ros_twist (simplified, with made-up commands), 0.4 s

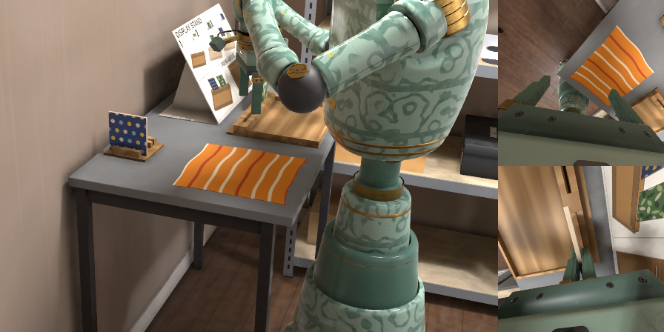R 141 -605 104, 9 17 -98, 87 -49 0, 6. L 348 22 255, 0 0 -100, 0 -100 0, 110. Base. Camera 728 1522 800, -23 -88 -42, -97 23 5

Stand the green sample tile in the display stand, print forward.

right_twist: {linear: {x: 0.006, y: 0.015, z: -0.018}, angular: {x: -0.12, y: 0.06, z: 0.00}}
right_gripper: {position: 0.000}
left_twist: {linear: {x: 0.000, y: 0.000, z: 0.000}, angular: {x: 0.00, y: 0.00, z: 0.00}}
left_gripper: {position: 0.110}
cmd_vel: {linear: {x: 0.000, y: 0.000}, angular: {z: 0.000}}
